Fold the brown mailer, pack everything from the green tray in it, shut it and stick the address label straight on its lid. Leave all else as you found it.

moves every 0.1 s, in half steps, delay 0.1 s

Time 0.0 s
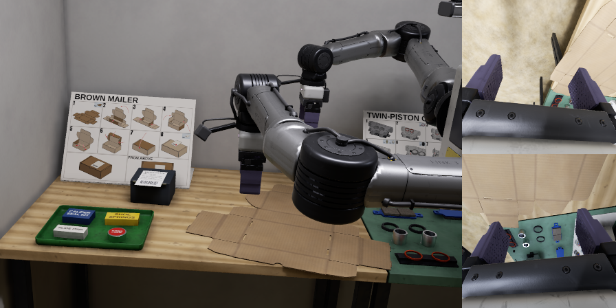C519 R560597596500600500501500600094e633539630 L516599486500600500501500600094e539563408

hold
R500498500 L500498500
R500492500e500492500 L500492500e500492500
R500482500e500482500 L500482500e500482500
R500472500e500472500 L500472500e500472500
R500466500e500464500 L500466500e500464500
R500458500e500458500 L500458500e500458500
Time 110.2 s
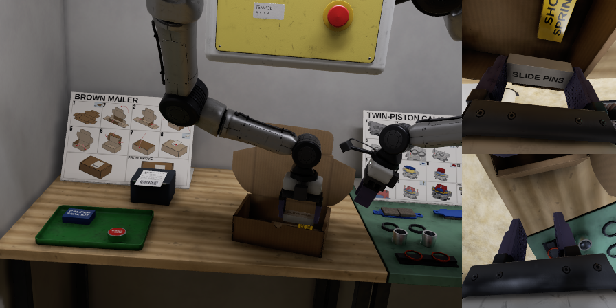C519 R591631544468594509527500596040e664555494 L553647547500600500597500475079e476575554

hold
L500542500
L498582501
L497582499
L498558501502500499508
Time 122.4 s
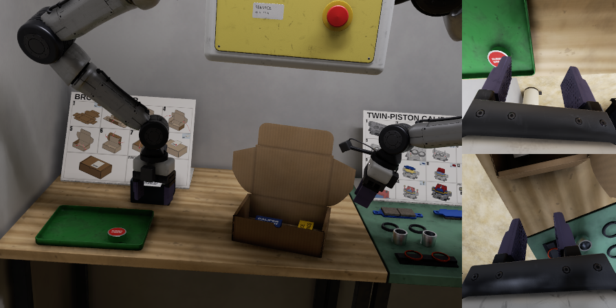C519 R591631544468594509527500596040e664555494 L456642549500600500597500474070e400539539

L406526469
L416536471
L448526480
L481508494
hold
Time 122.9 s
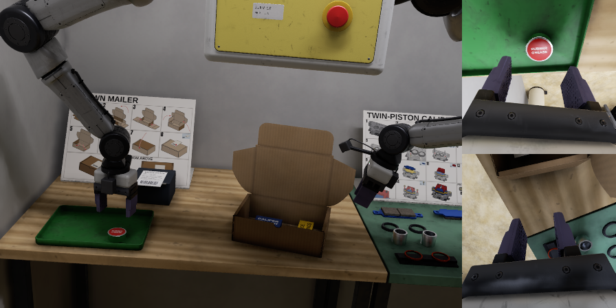C519 R590631544468594509527500596040e665555494 L436648542500600500597500474070e393533531

L501500502
L500508500
L501538502
L501570502
L503578501
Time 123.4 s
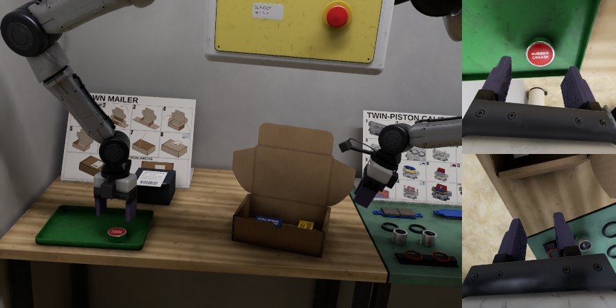C519 R590631544468594509527500596040e664555494 L436653543500600500597500474070e394535532

L500564500
L498536501
hold
hold
L500498500500500500474
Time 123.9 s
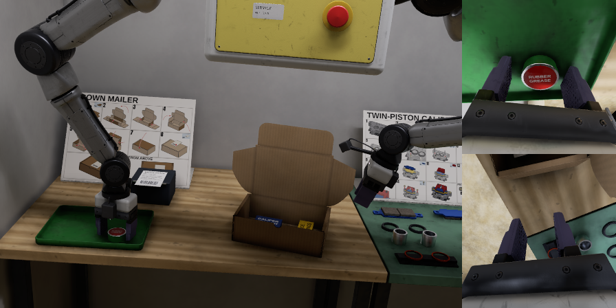C519 R591631544468594509527500596040e664555494 L436664543500600500597500474070e400545533

hold
L500500500
hold
hold
hold
hold
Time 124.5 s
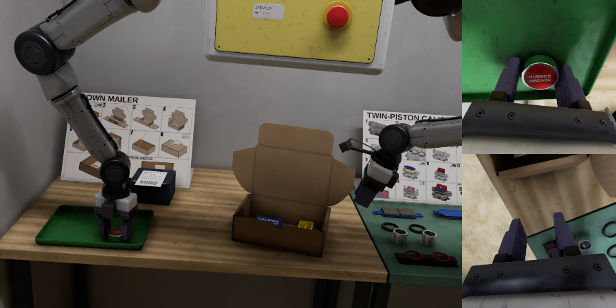C519 R591631544468594509527500596040e665555494 L436664543500600500597500474048e400545533

hold
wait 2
L503454501e481466503
L508410502
L522398511
L550412516
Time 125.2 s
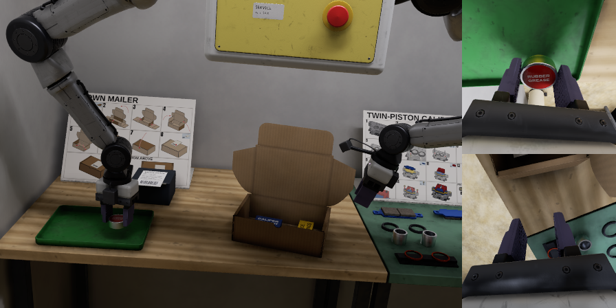C519 R590631544468594509527500596040e665555494 L437652543500600500597500474047e396538533

L580442525
L597472532
L608490535e543546545
L608496535e552550549
L605498534e558550548
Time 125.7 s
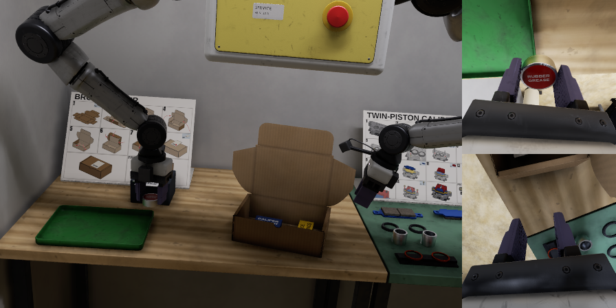C519 R591631544468594509527500596040e665555494 L460641551500600500597500474047e399539539

L605500534
L606500536
L606498536
L604498532e577540545
L606498527e580538543
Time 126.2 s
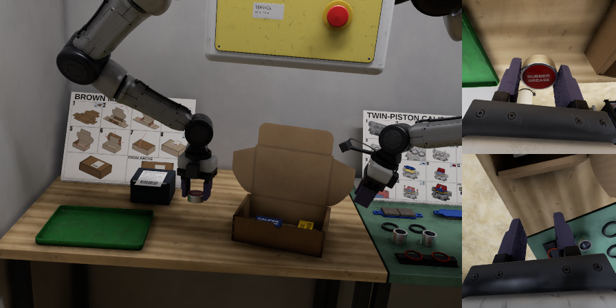C519 R591631544468594509527500596040e664555494 L488641560500600500597500474047e416552551

L610500513e584540534
L609500495e586542524
L608500480e586540517
L605504475
L596524475
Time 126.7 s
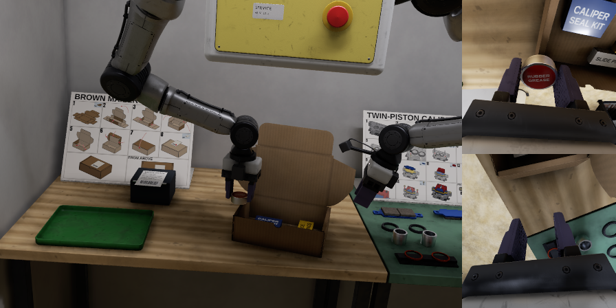C519 R591631544468594509527500596040e664555494 L517641560500600500597500474047e439563559

L581540481
L547530490
L515510499
L498500501
hold
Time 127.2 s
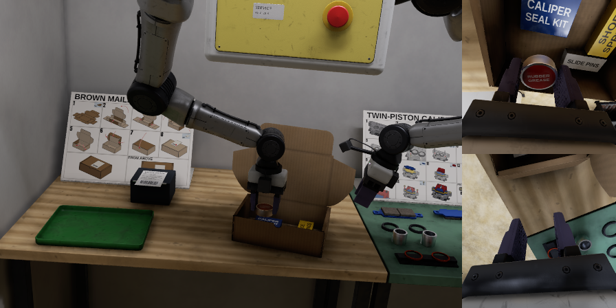C519 R591631544468594509527500596040e665555494 L531647557500600500597500474047e455571557

L500506500
L498544501
L498580501e526520481
L499580498e529520482
L500558500500500500508e522514486
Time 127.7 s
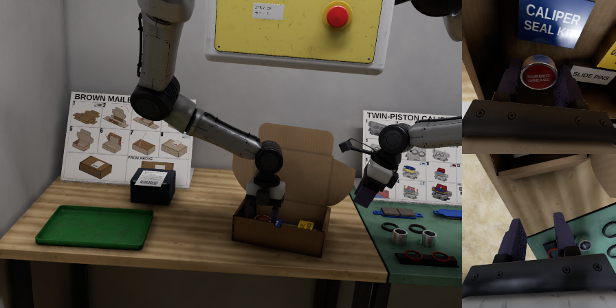C519 R591631544468594509527500596040e664555494 L531658557500600500597500474047e458573555

L498532501
hold
hold
hold
L500500500
hold
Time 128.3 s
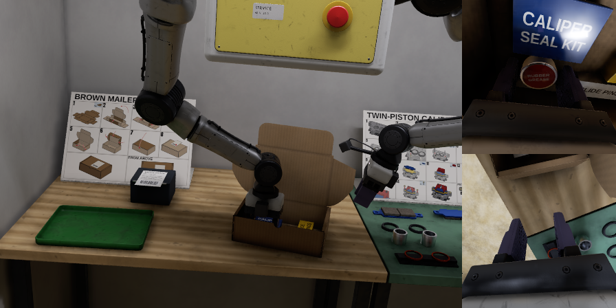C519 R591631544468594509527500596040e665555494 L531664557500600500597500474055e461575553

hold
L499458498
L498414496
L495396498501502497500e457466530
L487400500501508497479
L465416510501522493500
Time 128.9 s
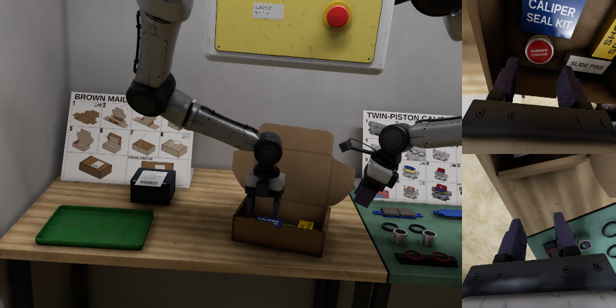C519 R591631544468594509527500596040e665555494 L530647556501600501596499473055e455571557

L439434522500538487500
L419450528501548481500
R500496504500500500494 L415458532503554480500
R510476527501504506500 L420464532503554480500e408420511
R517452552503508510500 L426466536505554479500
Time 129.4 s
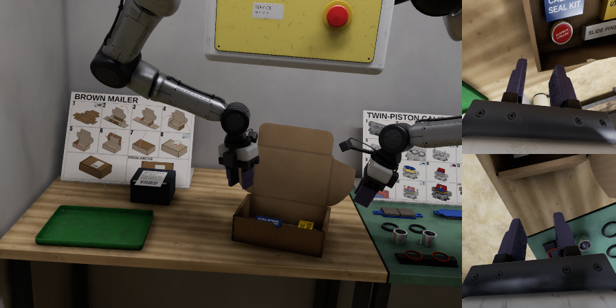C519 R591630545467594509527500596040e665555494 L512632562515599499578487438034e433556562

R522442565504510512500 L442470540506554478500
R519446565503510514500 L459474543508552477500
R511466562503508514500 L476478547512550475500
R502484558504508512500 L486482549513550474500
R497498536 L493484549515550474500
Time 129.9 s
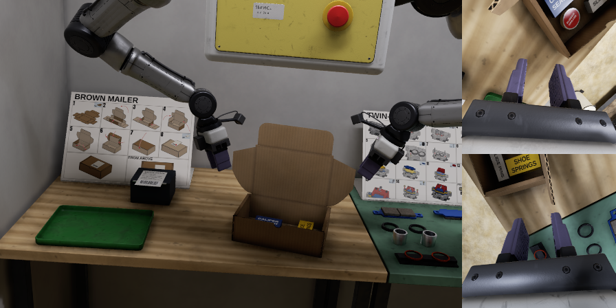C519 R595618562457589515535501594034e668549498 L501624574535594495536481409034e417538564

L498486551517550473500
L503486551517548473500
L506488549516546475500
L514502542514544476500
L524516535514540476500
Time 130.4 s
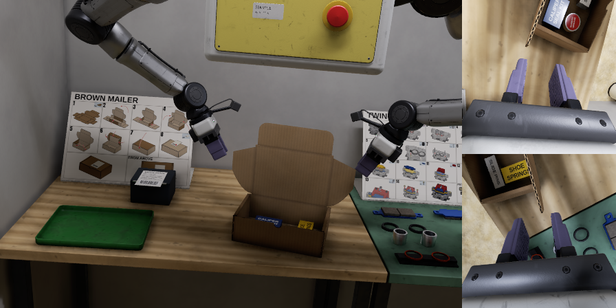C519 R595618565456588517536501593034e667550500 L501621587553584488490492401034e417531568

L520518521509528484500
hold
L501500502502502499500
hold
hold
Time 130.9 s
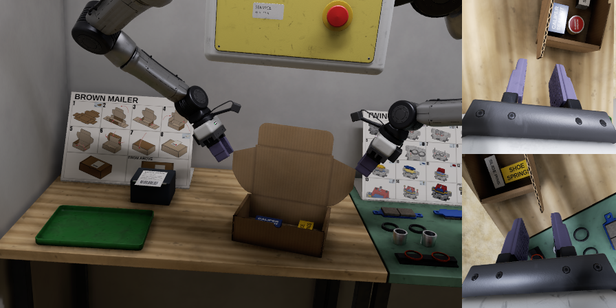C519 R595618565456588517536501593034e667550500 L504624591558580484474499403034e421536567

hold
hold
R502500499
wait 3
R493514504500498500486 L509514495500500500486
R484528509500494500500 L519528492503500501500
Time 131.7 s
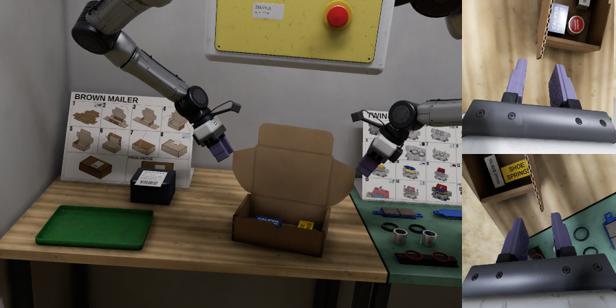C519 R595618564456588516536501593034e667550500 L504624591558580484474499403034e421536567

R480536509502492499500 L525536491
R482534510502494499500 L521532493
R490522503502496499500 L513520495
Le506498506
R500500500
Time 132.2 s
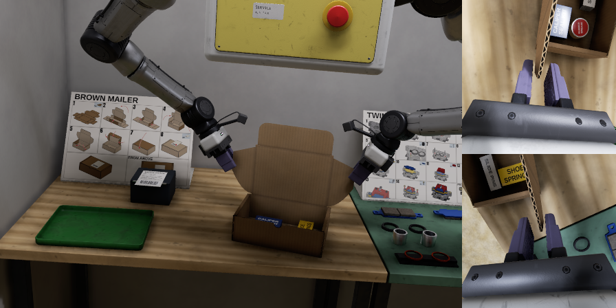C519 R591626566456588515531500595020e663555503 L509631589558580485474500403020e426542568

R501498502500500500480 L500498500502500499480
hold
R500500500
L500502500
hold
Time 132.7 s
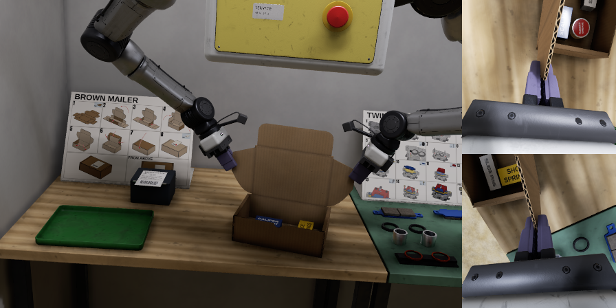C519 R591626566456588515531499595002e663555503 L509631589558580485474501403002e426541569

hold
R495504487511510499505 L496504488510488497505
R491504475519522497500 L494504476518474495500
R488504470515528499500 L496504468513468495500e473502476
R490504481505530502500 L500504475504468495500e468534449
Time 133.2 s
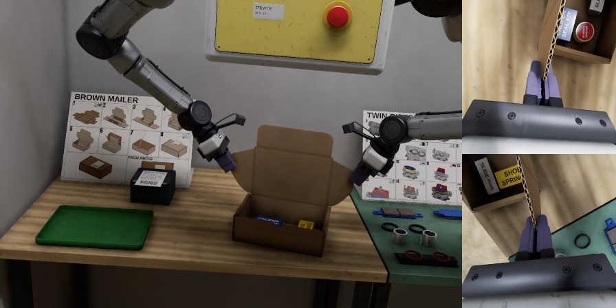C519 R590626563459587527540491591002e663556498 L508631586561579499486509401002e423539568

R490502485500534504500 L504504478500466496500
R487502484500538504500 L504504478500462496500
R484502484500538504500 L505504477500462496500
R482502484500538504500 L505504477499462494500
R482502487500538504500 L507504480499462494500
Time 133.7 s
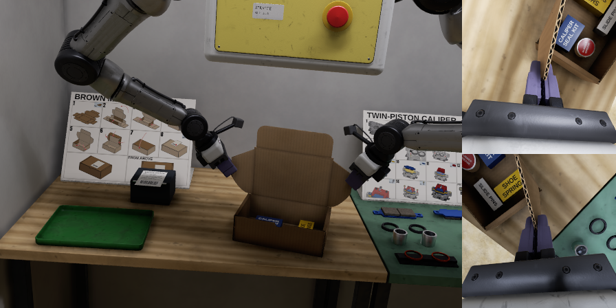C519 R587626559468586540567491573002e659562487 L508632581561577520519510402002e415552549

R480502488502538504500 L509504479500462496500
R480502488502538504500 L512504480500462496500
R481502490501538506500 L512504480500462496500
R479502491501538506500 L513504482500462496500
R480502493502538504500 L514504483499460494500
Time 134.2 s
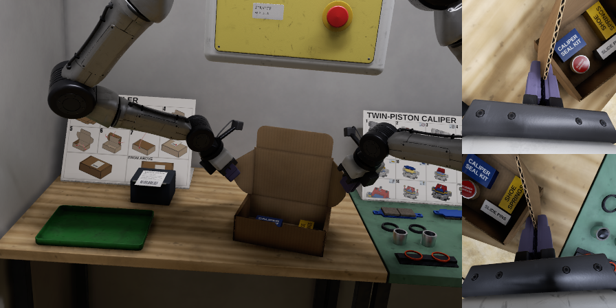C519 R583627555481584550589493545002e648572475 L510632576553575540552508415002e416566527

R478502494502538504500 L516504484500460496500
R478502494503536505500 L516504484500462496500
R478502496503538505500 L516504484500462496500
R478502496503538505500 L515504485502462495500
R478504496505538504500 L516504484503462494500e561532428
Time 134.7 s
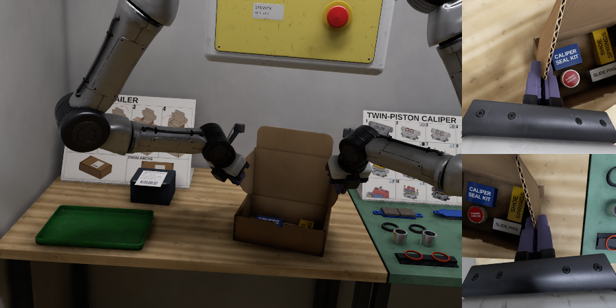C519 R577627554497583556599496511002e631580465 L514633571539573557579505439002e427578506

R479504495506536503500 L517506486505462493500
R478504496509536504500e428516473 L518506488505462493500
R478506496509536504500e428512476 L518506488505462493500
R482512492517528502500e440504469 L513512486513470491500
R487520484526518497500 L505518484524480489500
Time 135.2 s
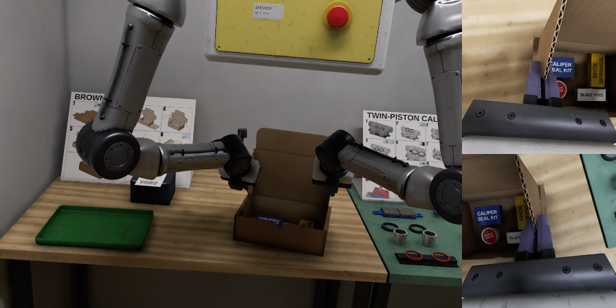C519 R572629553514578561597500478002e611585457 L518634568522567571595501470002e445585486

R490524478531508494500 L499524482529490491500e540496440
R495526478532502492500 L496524484531496490500e532494453
R495526482532500492500 L495526487532498492500e521496472
R496528484530500493500 L498528488530498493500e504500503
R497526486528500494500 L497526490528500494500e487506526
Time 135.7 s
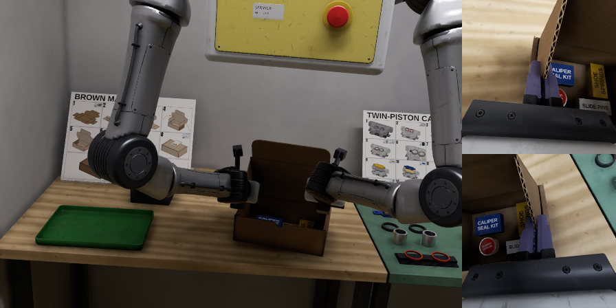C519 R570635548522557580596501473002e603583447 L518640564522543588597499476002e455585472

R497516490516500496500 L497516495516500496500
hold
R499500498500500500500
L500502500500500500500
hold
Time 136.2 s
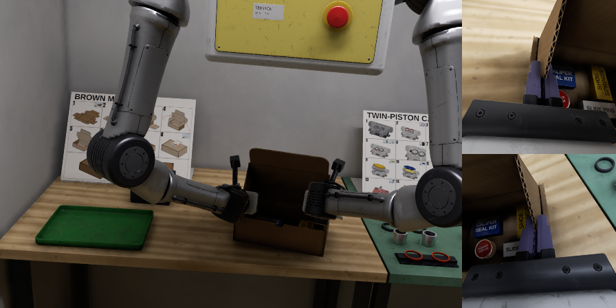C519 R569638546523547585596501473002e600583445 L518642563523532592597499476002e453586476

hold
R502498499500498500518
R501496493499498498500
R494482467
R491468446500496500500
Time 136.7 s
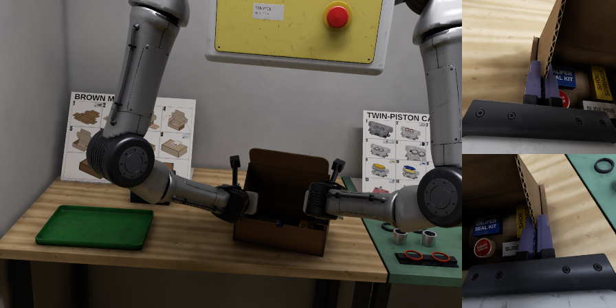C519 R569638545523547585597500474004e601583445 L518642563524532591597499475002e453586476

R513466457495480496500
R542470484492466489500
R556472499491458484500e621470509
R555472497491454484500
R553472501490454485500
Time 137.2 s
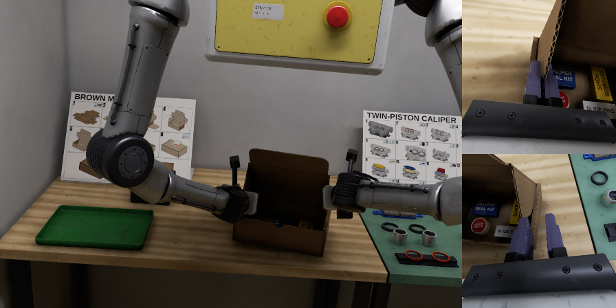C519 R576629538505551586600491500020e618576439 L518643563524532592597499475002e453586476

R550474505490456485540
R543474513490456485540
R534474520490456485540
R524472532490456485538
R517472541490456485500
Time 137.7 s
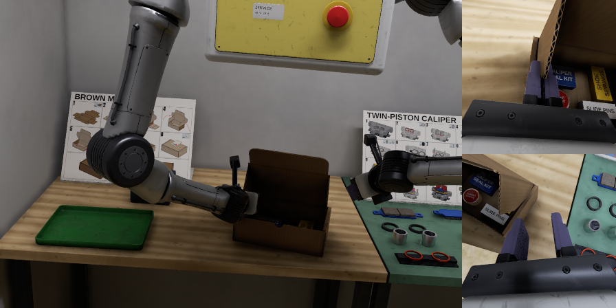C519 R588622541479561577589479541039e651563453 L518643563524532592597499475002e453585476

R512472548490456485500
R507474551488456486500
R504472553487456484500
R497470554488458482500
R480466552489460479500
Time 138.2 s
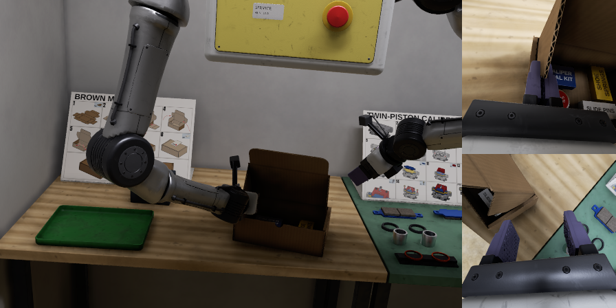C519 R590615554461572557561474575063e669550482 L518643563524532592597499475002e453585476

R457464546487464475500
R428464530486476471500
R407468517488488470500e438548600
R395472507491496471500e416562600
R404472507492500473500
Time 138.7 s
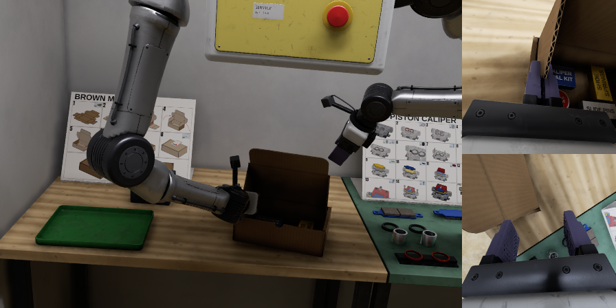C519 R574606562470587539536472589063e664551509 L518643563524532592597499475002e453585476

R440482503495502482500
R480494502
hold
hold
hold
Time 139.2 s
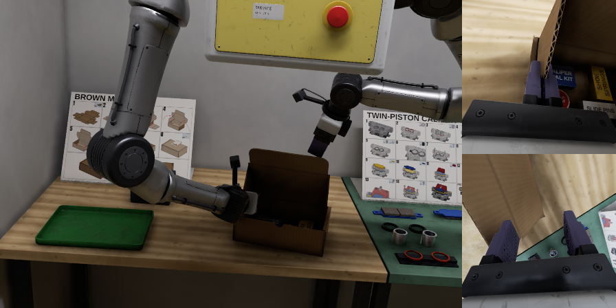C519 R563603563479591537534471590063e650559522 L518643563523532592597499475002e453586476

R493506479496498497500
R489512458491498496500
R485520451486496492500
R486530458482496487500
R486542466476496486500
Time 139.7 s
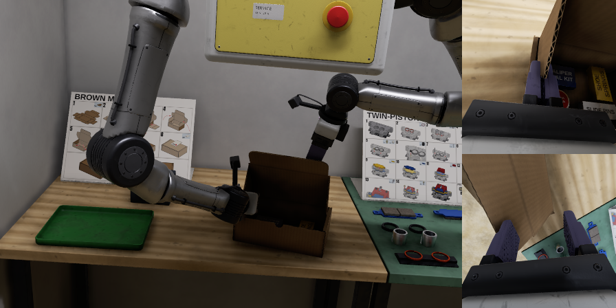C519 R561606555483594530530476592063e648562521 L518643563524532591597499475002e453586476

R491550475474496485500
R495556487474498485500
R499560498476498486500
R502564512479498486500
R507564521482500487491
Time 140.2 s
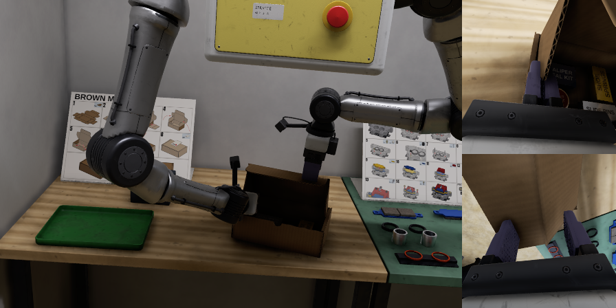C519 R558619551495600506526495597064e640566525 L518643563524532592597499475002e453586476

R506548519
R506532515503500496482
R507530517518500495500
R504526516526500493500
R504512507518502495500
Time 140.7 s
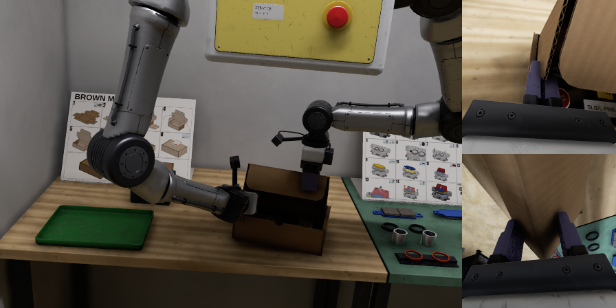C519 R559627555501600505525495597047e636568527 L518643563523533592597500476002e453586476

R502508504508500498497
hold
hold
L499498498500502500518
L496496493501504502500
L488486465
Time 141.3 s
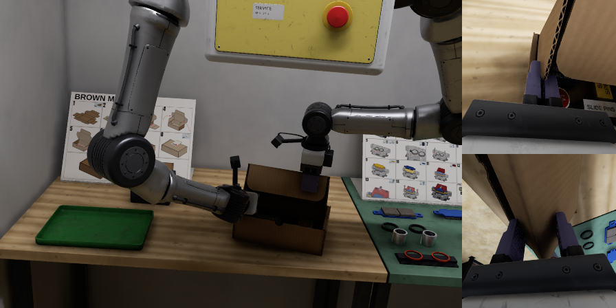C519 R560627555502599511525489596044e635568526 L518643563523533592597500476002e453586476

L480476438501502502528
L465474439503504510500
R501502502500502500500 L449476464505506522500
L440478490506508531500
R501504502502502499500 L439484501505510534500
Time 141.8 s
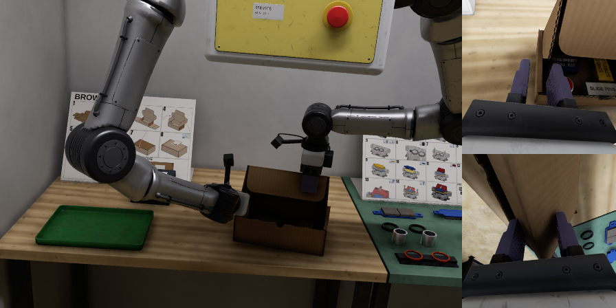C519 R560628555503599510525489596044e635568526 L510638553523533591596510472030e445580467

R501514493514500497500e499504494 L439486508506510536500
R498524483527500492503 L439488513506508536500
R497530479532502492500 L440490512506508536500
R496530480532502492500 L442492515506508536500
R498530483534502491500 L440496519506508536500
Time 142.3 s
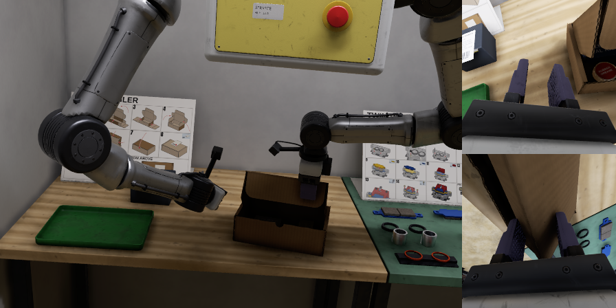C519 R559632552507596526524473593044e634571523 L494634554519536591585541466030e435574464

R497530486534500491497 L442498523506508536500
R497532486532500492500 L444498526506508536500
R498532488533502494500 L445500528506508536500
R499532489534502491508 L443502529506508536500
R499532489527500492500 L444502531506508536500
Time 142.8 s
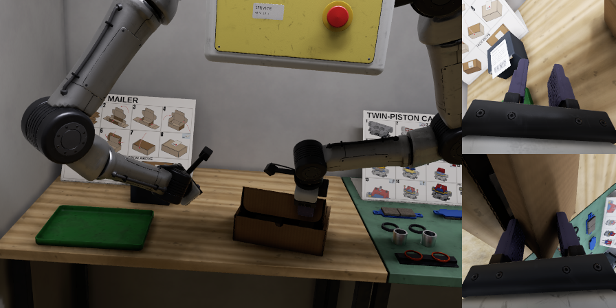C519 R558639548514583554521445581046e629577516 L479633561514537592563568463030e427571467

R498518492504500500500e492504498 L444504531504510537500
R499504494481500506506 L444504531504510537500
R500496496466500509500 L444502531506508536500
R500496496464500508505 L444502531506508536500
R499496494465500510500 L444502531505508534500
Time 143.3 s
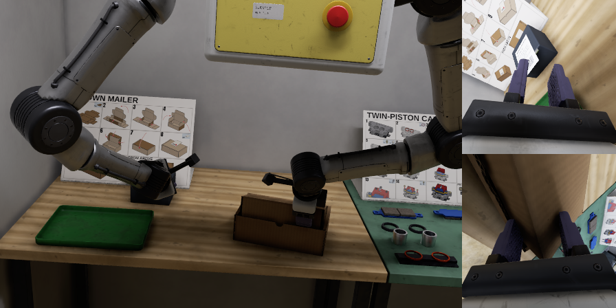C519 R557643546514584552521446581052e628578515 L463634569510536593534586462030e420568473

R496494493466500509507 L446502530505508534500
R497494490466500509500 L443502529506508536500
R497494490465500510510 L446502527505508534500
R499492489464500508500 L467502518503504521500
R498492488465500507507e507486521
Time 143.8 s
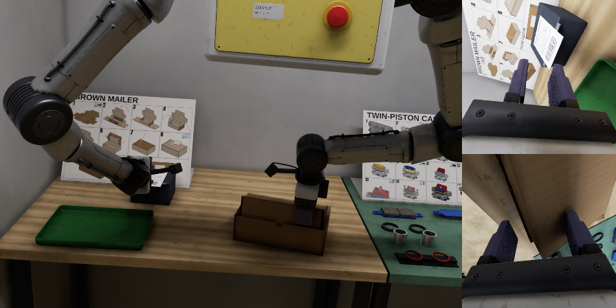C519 R557642544506597522525477594073e631575518 L448634577506534594501594465030e414566479

R498500488470500507500 L502500499500500500500
R496510488479500507500
R496520488488500504500
R496524488
R498524492
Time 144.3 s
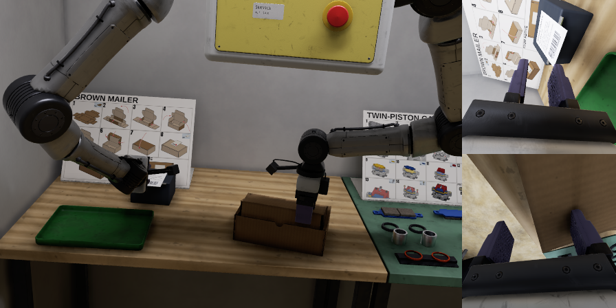C519 R556642541500600500525500597080e632573521 L447634578505534594498594466030e414566480

R499524494
R500526496
R500526496
R501516497
hold
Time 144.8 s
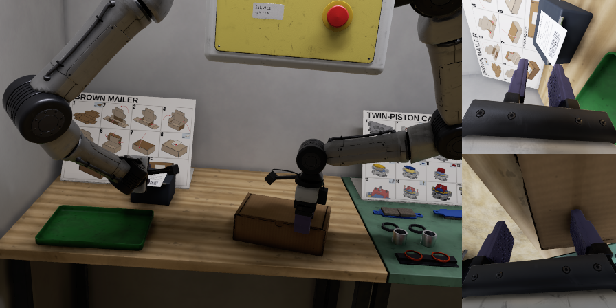C519 R556649540500600500525500597080e630575519 L447634578505534594498594466030e414566480

hold
R504464516500500500470 L501530511512500501490
R511426537 L503556521522500499500
R520420571 L508562532526500497500
R524436590 L507554537522500499500
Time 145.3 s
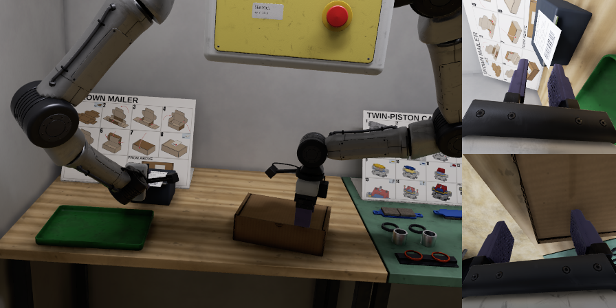C519 R556644542500600500525500597080e632573522 L447639579505529596498596471030e417570485

R522444595 L503534539513500500500
R524448590 L503514544
R515468558 L502504545500500500500
R504488520 L502502542
L499502523
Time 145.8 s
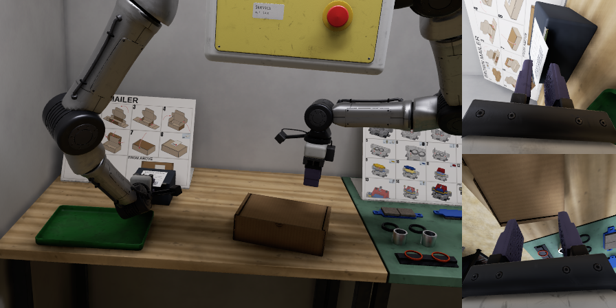C519 R562628565500600500525500597050e635564532 L449648591506515599499599485020e425577498

L499500507
hold
L500500500500500500480
hold
L500500500
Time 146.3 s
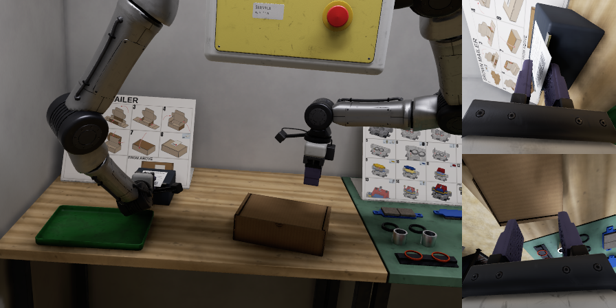C519 R562628565500600500525500597050e635564532 L449648594506515599499599485020e426578501

hold
hold
hold
hold
hold
L500490500
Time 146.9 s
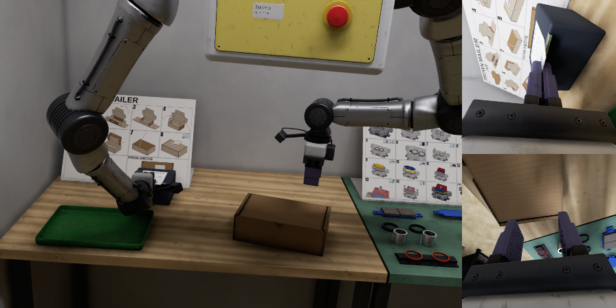C519 R562628565500600500525500597050e635564532 L449648594506515599499599485000e426578501

L500478500
L500470500
L502466495
L514444483500502500500
L529428470500504500500
